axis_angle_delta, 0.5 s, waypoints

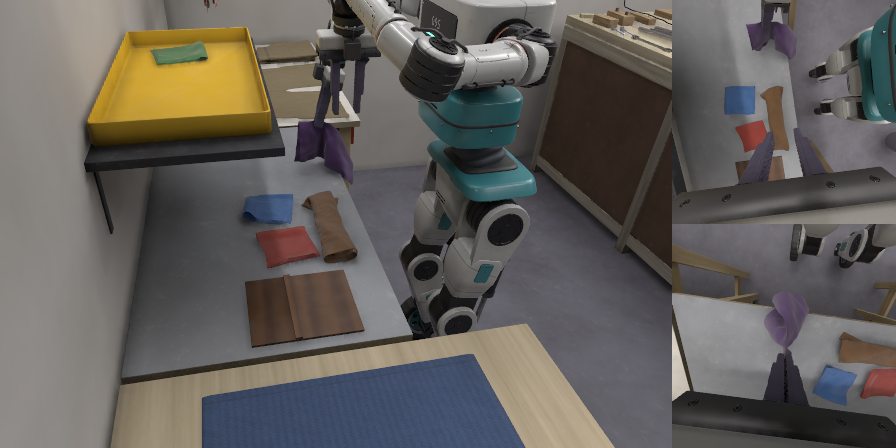R 384 -200 155, 24 0 -97, 2 100 0, 2. L 380 94 313, 0 -7 -100, -100 2 0, 36. Base. Camera 657 1172 756, -19 -80 -56, -97 22 1

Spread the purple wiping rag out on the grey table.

right position: 5.8 -0.1 -0.2; rotation: 0.00 -1.00 0.00 7.5; gripper: 0.0
left position: 0.0 0.0 0.0
base: 0.0 0.0 0.0
